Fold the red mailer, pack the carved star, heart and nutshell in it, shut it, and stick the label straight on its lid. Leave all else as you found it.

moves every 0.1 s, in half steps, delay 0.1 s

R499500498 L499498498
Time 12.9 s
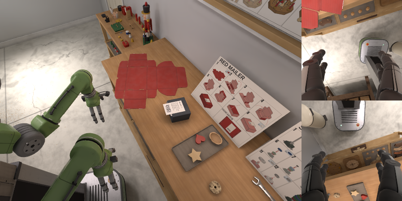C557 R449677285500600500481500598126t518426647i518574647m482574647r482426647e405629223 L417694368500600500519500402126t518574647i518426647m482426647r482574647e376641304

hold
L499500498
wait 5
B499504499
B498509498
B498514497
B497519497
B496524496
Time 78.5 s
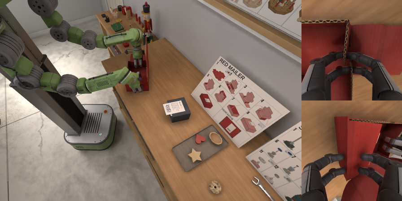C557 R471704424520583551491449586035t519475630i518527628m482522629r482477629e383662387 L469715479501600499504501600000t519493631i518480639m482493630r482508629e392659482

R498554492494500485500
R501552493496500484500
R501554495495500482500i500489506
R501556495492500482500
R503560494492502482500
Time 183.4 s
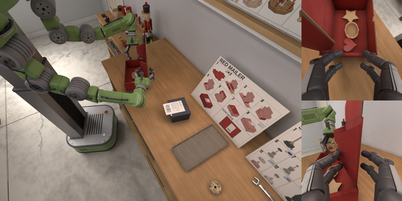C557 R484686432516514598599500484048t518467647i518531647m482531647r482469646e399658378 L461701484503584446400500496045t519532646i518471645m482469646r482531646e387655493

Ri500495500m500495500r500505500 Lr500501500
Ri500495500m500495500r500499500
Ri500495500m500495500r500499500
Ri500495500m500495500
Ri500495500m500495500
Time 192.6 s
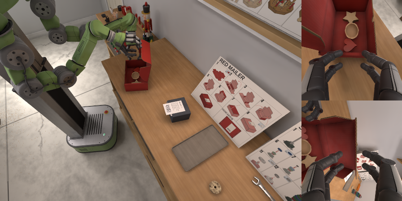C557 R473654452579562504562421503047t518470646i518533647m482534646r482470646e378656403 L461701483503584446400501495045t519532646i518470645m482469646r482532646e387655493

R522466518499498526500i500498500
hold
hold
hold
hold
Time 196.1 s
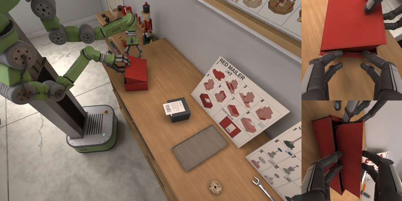C557 R450694454587550505550413502045t519470646i518531647m482531647r482468647e359669384 L461701484503584446400501495045t519532646i518471645m482469646r482532646e387655493

R501500502498500513500t500499500m500496499 L496514500
R498498501498500522500r500503499 L496510500
R497496499498500529500 L496504500
R496494500497500532500r500504500 L496498500
R494494501498500533500i500497500m500497500r500503500 L496492500
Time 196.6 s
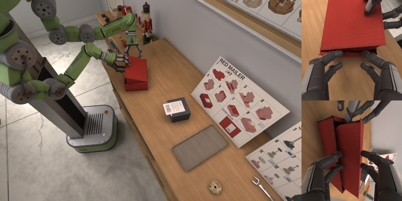C557 R449694454578562504562421503044t519470646i518530646m482530646r482469646e360667387 L461701484503584446400500495046t519532646i518470645m482469646r482532646e386655492

R494492501500500532500r500503500 L497488499
R493494499499500531500r500499500 L497486499i500498500m500498500r500501500
R492496498499500526500 L496486500
R492508498r500498500 L493478508t500501500
R492520498499500503500i500498500 L490468519
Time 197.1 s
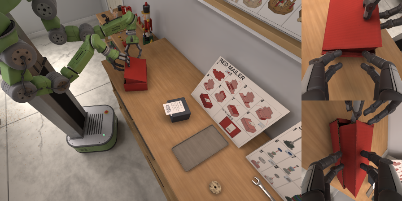C557 R447693455558581503581442504043t519470646i518529646m482529646r482471646e366661393 L460699484502585447400500495048t518532646i518468646m482467646r482532646e386653492

R489528497499500498500m500499500 L490464522500498500500
R489526497500500496500i500499500 L491468521
R494516497 L494480513
Rm500499500
R499500498i500499500
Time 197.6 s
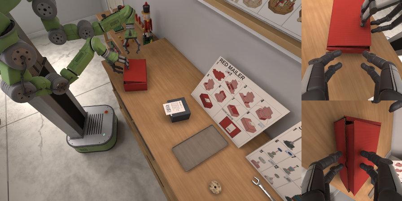C557 R445698454559581503581441504044t519470646i518529647m482529647r482470646e364663391 L459691489503585447400500494050t518533646i518467646m482467646r482533646e386648494

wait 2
Rm500500499
Rm500500499 L498500497
Ri500499500m500501500
Ri500500499
Ri500500499 L499498498
Ri500501500
Ri500500501
R497506499501500497500e497490495
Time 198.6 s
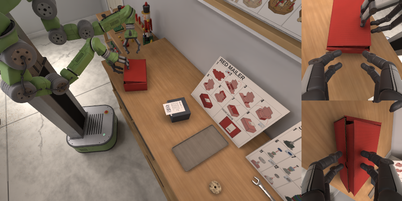C557 R445699454559581503581441504044t519470646i518530646m482530646r482470646e364663391 L459691489503585447400500494050t518533646i518467646m482467646r482533646e386648494

R497520499e493496492 Le500494500
R495530499501500497500
R495532499500500496500
R496524498500500496500
L499498498
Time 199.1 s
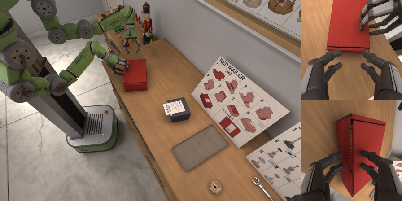C557 R445704454561579503579439504045t519470646i518531647m482530646r482470646e363664390 L459691489503585447400500494050t518533646i518467646m482467646r482533646e386648494

Ri500498499
hold
Ri500497499m500499500
R495486499501500497500t500505500i500499500m500500501r500505500
R492460498501500493500m500500501
R502438487501498490500i500501500m500501500r500505500
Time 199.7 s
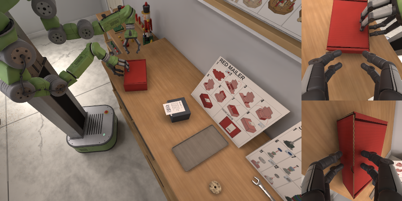C557 R445705454562578503578438504045t519470646i518531646m482531647r482470646e362664389 L459691489503585447400500494050t518533646i518467646m482467646r482533646e386648494

R523428468501496490500t500501500i500498500m500497499r500501500
R547438445500496491500t500507498i500487497m500486496r500511497
R571454427497494495500t500502500i500498500m500497500r500502500
R585470419496494498500t500501501i500496501m500496501
R590478416496494498500t500506499i500491498m500491498r500509498
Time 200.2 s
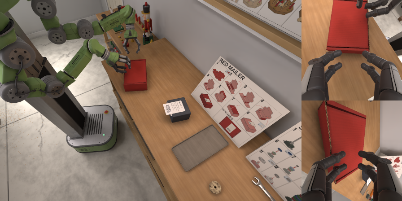C557 R454688444568573506573432507029t519478645i518523645m482523645r482480645e361662385 L459691489503585447400500494050t518533646i518467646m482467646r482533646e386648494

R589486415495494499500t500500501i500499500m500499500r500498500
R588492413494496501500i500501501m500501501r500497501
R586498412495498503500t500496501
R585502410495498503500
R583506407498498504500
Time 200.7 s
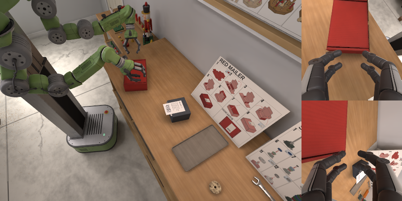C557 R479685421567574506573433514029t519478647i518523647m482523647r482478646e369661387 L459691489503585447400500494050t518533646i518467646m482467646r482533646e386648494

R578510403498500504500
R570514396499502503500
R559516393503504498500
R541518387509504488500
R519524383513504474500
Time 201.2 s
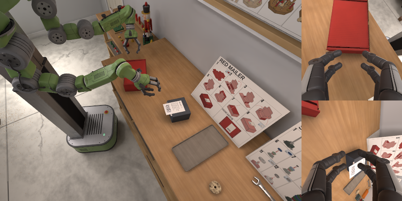C557 R498688396564576505575436515031t519477647i518523647m482523647r482477647e384659384 L459691489503585447400500494050t518533646i518467646m482467646r482533646e386648494

R500528399515500457500
R488528426515492441500
R484526452510490441500
R489520472507492452500
R497514486505496468500
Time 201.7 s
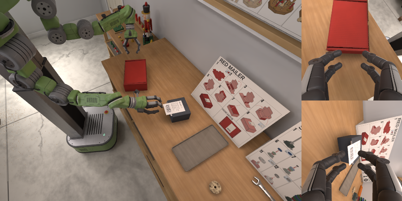C557 R501694371586549516548413507030t519477647i518523647m482523647r482477647e371671378 L459691489503585447400500494050t518533646i518467646m482467646r482533646e386648494

R499508494502498483500
hold
R497498502
hold
hold
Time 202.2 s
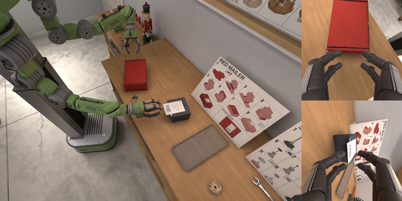C557 R501696368593530519530405506030t519477647i518523647m482523647r482477647e368675378 L459691489503585447400500494050t518533646i518467646m482467646r482533646e386648494

hold
R496498500
R496496500
hold
R497498499
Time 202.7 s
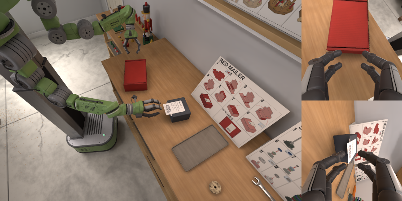C557 R501695369593530519530405506030t519477647i518523647m482523647r482477647e368675378 L459691489503585447400500494050t518533646i518467646m482467646r482533646e386648494

hold
Re502484499
R509508500
R522520502
R532528505500498500500
R538522506500498500500
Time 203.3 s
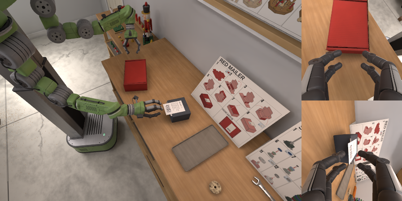C557 R503698369593530519530405506030t519477647i518523647m482523647r482477647e370673377 L459691489503585447400500494050t518533646i518467646m482467646r482533646e386647494

R535516505
R531508505
R519502505
hold
hold
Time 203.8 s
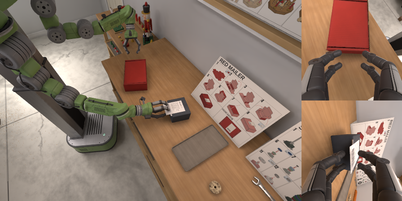C557 R512702370593530520530405506030t519477647i518523647m482523647r482477647e379673376 L459691489503585447400500494050t518533646i518467646m482467646r482533646e385647494

hold
Rt500501500i500498500m500498500r500501500 Lr500499500
Rt500505500i500494500m500494500r500505500 Lt500496500i500504500m500504500r500495500
Rt500505500
Rt500505500i500494500m500494500r500505500 Lt500496500i500504500m500504500r500495500
Rt500505500i500494500m500494500r500505500 Lt500496500i500504500m500504500r500495500
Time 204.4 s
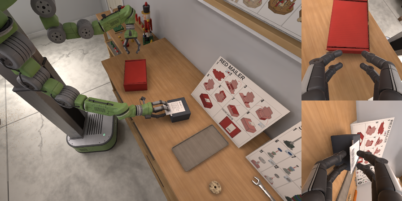C557 R512702370593531520530405506024t519480647i518520647m482520647r482480647e379673376 L459691489503585447400500494046t518531646i518469646m482468646r482530646e385647494

Rt500505500i500494500m500494500r500505500 Lt500496500i500504500m500504500r500495500
Rt500505500i500494500m500494500r500505500 Lt500496500i500504500m500504500r500495500
Rt500505500i500494500m500494500r500505500 Lt500496500i500504500m500504500r500495500
Rt500505500i500494500m500494500r500505500 Lt500496500i500504500m500504500r500495500
Rt500505500i500494500m500494500r500505500 Lt500496500i500504500m500504500r500495500
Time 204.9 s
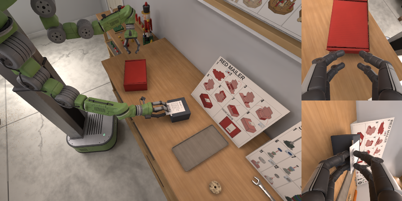C557 R512702370593531520530405506006t519488647i518511647m482510647r482487647e379673376 L459691489503585447400500494033t518524646i518475646m482475646r482522646e385647494

Rt500505500i500495499m500495499r500505500 Lt500496500i500504500m500504500r500495500
Rt500505500i500498499m500499499r500506500 Lt500496500i500504500m500504500r500495500
Rt500503498i500494497m500493497r500505498 Lt500496500i500504500m500504500r500495500
Rt500505497i500489495m500488495r500508496 Lt500496500i500504500m500504500r500495500
Ri500488495 Lt500496500i500504500m500504500r500495500
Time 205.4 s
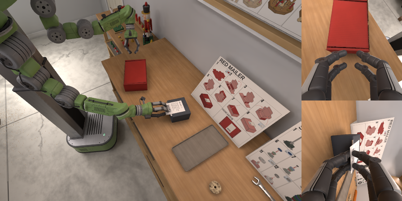C557 R512702370593531520530405506000t519494647i518508648m482508648r482493647e379673376 L459691489503585447400500494021t518518646i518481646m482481646r482515646e386647494

Rm500489495 Lt500496500i500504500m500504500r500495500
Ri500491496m500490496 Lt500496500i500504500m500504500r500495500
Lt500496500i500504500m500504500r500495500
Lt500496500i500504500m500504500r500495500
Lt500496500i500504500m500504500
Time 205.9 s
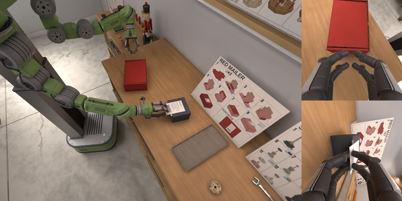C557 R512702370593530520530405506000t519493647i518506647m482506647r482493647e379673376 L459691489503585447400500494009t518511646i518487646m482486646r482508647e386647494

Lt500496500i500504500m500504500
Lt500496500i500504500m500504500
Lt500496500i500504500m500504500
R485490497499500503500 L515492494502500499500i500504500m500505500
R466476492 L539482487507502501500t501500500i500502500m500503500
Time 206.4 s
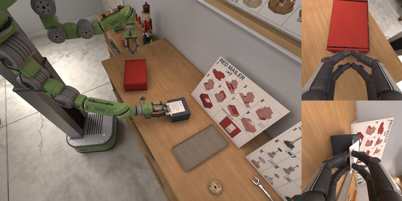C557 R512702370593530520530405506000t519493647i518506647m482506647r482493647e379673376 L459691489503585447400500494000t518506646i518492647m482491647r482505647e385647494

R450460489500500504500 L560470480512502500500t500496498i500506497m500506497r500493497
R452440488499500503500 L573464475513502499500i500506497m500505497
R455422489499500503500 L571466476513500499500t500495498i500507497m500506497r500492496
R460408491500498504500 L560472480511500499500t500496499i500505498m500505498r500494498
R479400507499502505500 L537482488506500499500r500494498
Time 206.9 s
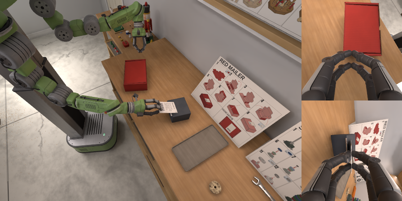C557 R502692368592534520533406507000t519493647i518506647m482505647r482493646e369670378 L473685484501589454400499496000t518505646i518493646m482492646r482505647e400640493

R503402533495506507500 L513492495
R527418568492508507500
R541442596491512508500
R536456615490514506500 Lt500497498m500505498r500495497
R515464623489516504500
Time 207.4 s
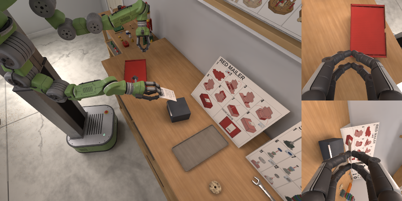C557 R504669381590541512540409510000t519493647i518506647m482505647r482493646e373663380 L480682482501590457400500496000t518505647i518493647m482492646r482505647e404637492

R484472622494516501500 Li500505498
R456474617501514497500 Lm500504498
R432484608507512496500 Lr500495498
R418494598513510495500 Lt500497499
R408508589517508493500
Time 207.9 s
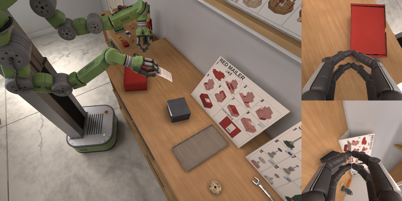C557 R500662410591542499542410508000t519493647i518506647m482505647r482493646e373661387 L480683483501590457400500496000t518505646i518493647m482492646r482505646e404637492

R403520580517506493500 Li500504498
R400530571513502495500
R396540564508498498500 Lt500498498
R397548554501496502500
R400556547496494505500 Lr500496498
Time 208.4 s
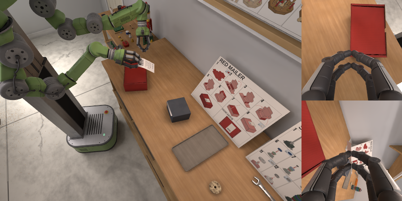C557 R471667435593537500537407494000t519493647i518506647m482505647r482493646e359665383 L480682483501590457400500496000t518505646i518493646m482492646r482505646e404637492

R415552537493492504500 Lm500504498
R436544525493492504500
R461528513495494503500
R484514504t500506497i500493497m500492496
R497504499499500503500
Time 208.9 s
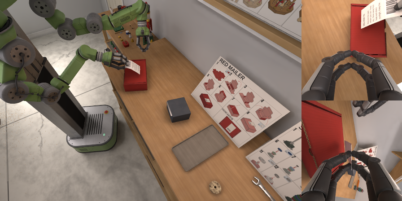C557 R452679444592540504540408501000t519493647i518506647m482505647r482493646e354666377 L480682483502590457400500496000t518506646i518493646m482492646r482505646e405637492

hold
Lm500503498
hold
hold
hold
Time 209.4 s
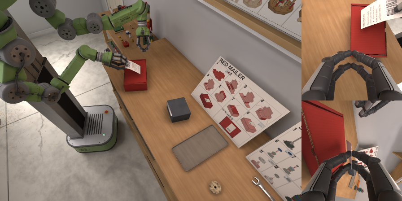C557 R452679444591541504541409501000t519493646i518506647m482505647r482493646e354666377 L480682483502590457400500496000t518506646i518493646m482492646r482505646e404637492

Lm500504499
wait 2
R501510497 L495504471509500500500
R502520496499500503500 L490510439521500500500
R502526496500500504500 L485516409531500501500
R503528498501500506500e501500502 L483520390535500501500e489522428
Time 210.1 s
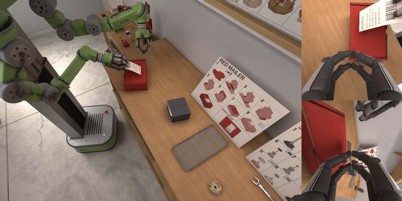C557 R452682444591542503541409502000t519493646i518506647m482505647r482493646e354667377 L479684477501593464400500496000t518506646i518493646m482492646r482505646e403639488

R503530498e502496503 L482522384536500503500e494520425
R504530500499500505500 L483520390535500501500
R504526500 L487516408528500500500
R503522501500500504500 L489512433521500500500
L494506465512500500500r500497498
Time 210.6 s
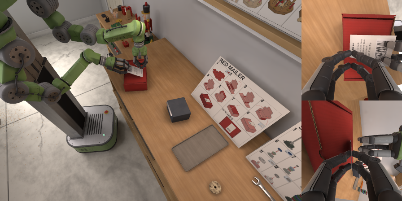C557 R454690444589546503546411502000t519493646i518506647m482505647r482493646e355667378 L475690449500600495400500496000t518506646i518493646m482492646r482505646e401642469

R498502501
hold
hold
hold
hold
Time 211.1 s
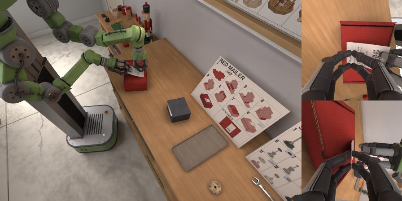C557 R454691444588547503547412502000t519493646i518506647m482505647r482493646e355667378 L475691445500600500400500496000t518506646i518493646m482492646r482505646e402642465

hold
hold
hold
Re500512500 L499520503e502498499
L501540502
R498500501 L501542502
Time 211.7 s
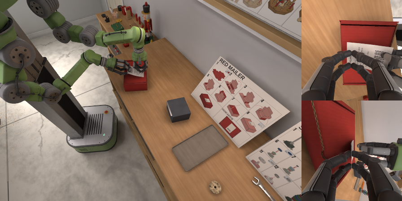C557 R454692444588547503547412502000t519493646i518506647m482505647r482493646e355668378 L475694445500600500400500496000t518506646i518493646m482492646r482505646e402641465

L502532499
L500528500
L496526500t500496499i500505498m500505498r500494498
L494528501t500494498i500506497m500507497r500492497
Lr500491497
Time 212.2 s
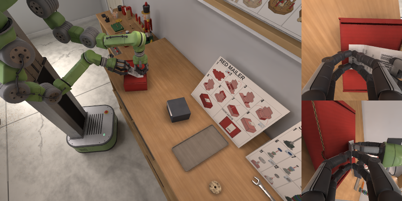C557 R454692444588547503547412502000t519493646i518506647m482505647r482493647e355668379 L476699445501600500400501496000t518506646i518494645m482493645r482505645e402644466

Li500507497
Li500507498m500507498
Lt500495498m500506498r500492497
L496530500t500494499m500507498r500491498
L496534500
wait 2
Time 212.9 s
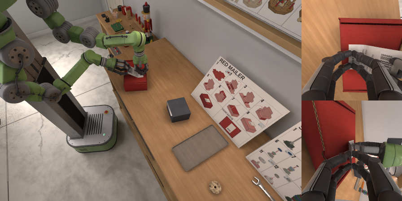C557 R454692444588547503547412502000t519493646i518506647m482505647r482492647e355668379 L476699445501600499400501496000t518505646i518494646m482493645r482505646e402644466

hold
R503502501
hold
hold
hold
R504502500
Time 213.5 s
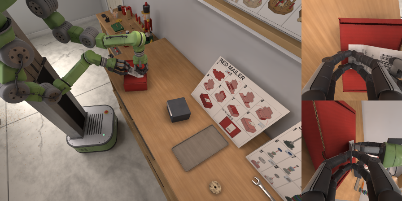C557 R454692444588547503547412502000t519493646i518506647m482505647r482493646e355668379 L476699445501600499400501496000t518505646i518493646m482493646r482504646e402644466

hold
hold
Lm500507497r500493497
Lt500495498r500492497
R502498499t500503499i500496499m500496498r500504498
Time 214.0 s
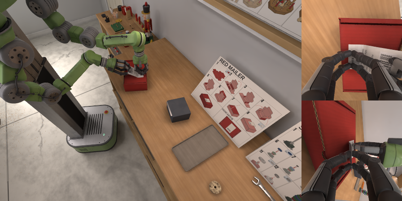C557 R454692444588547503547412502000t519493646i518506647m482505647r482493646e355669379 L476699445502600499400502496000t518505646i518493646m482493646r482504646e402644466

R500494500t500499500i500501500m500501500r500499500 Li500508497
R497492499t500499500i500502500m500502500r500499500
Rt500498500i500502500m500502500r500498500 Lt500494498m500508497r500491497
Rt500500499i500503500m500503500
Rt500499499i500503500m500503500r500499499
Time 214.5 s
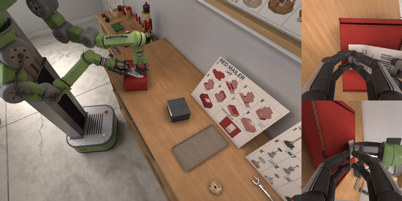C557 R454691444588547503547412502002t519489648i518508647m482507647r482488648e355668379 L476699445501600499400501496000t518505646i518493646m482493645r482504646e402644466

Rt500494499i500509500m500510500r500494499
Rt500487498i500513500m500514500r500488498
Rt500487498r500488498
Rt500491498r500491498
Rr500495498
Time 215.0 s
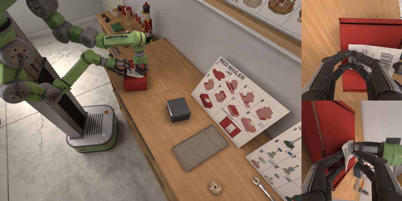C557 R454691444588547503547411501030t519474646i518520647m482520647r482475647e355668379 L476699445501600499400501496000t518505646i518493646m482493645r482504646e402644466

Rt500503499i500493498m500494498r500506498
Rt500513498i500482494m500482494r500520495
Rt500522494i500470486m500470487r500533488
Rt500524491i500469483m500469483r500535483
Rt500512495i500487493m500487493r500520490
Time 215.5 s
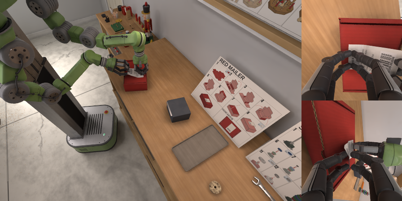C557 R454692444588546503546411502005t519483644i518504641m482505641r482485645e355668379 L476699445501600499400501496000t518505646i518493646m482493645r482504646e402644466

Rt500507498i500497501m500495500r500514495
Rt500503500i500501503m500500502r500508498
R498494501t500500501i500504504m500503503r500504500
Rt500498501i500505503m500504503r500501500
R498498501507504501500t500497501i500505502m500505502r500499500
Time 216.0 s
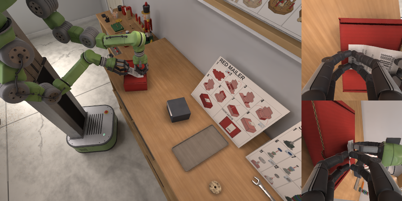C557 R454691444588547503547412501000t519487645i518502642m482503642r482489645e355668379 L476699445501600499400501496000t518505646i518493646m482493645r482504646e402644466

R498498501521510500500t500496501i500506502m500506502r500498500
R498498501529514502500i500506502m500506502r500498500
R497498502533516502500t500498500r500498500
R497498502533518502500i500503501m500503501r500498500
R495498503533518502500i500502501m500502501r500498500
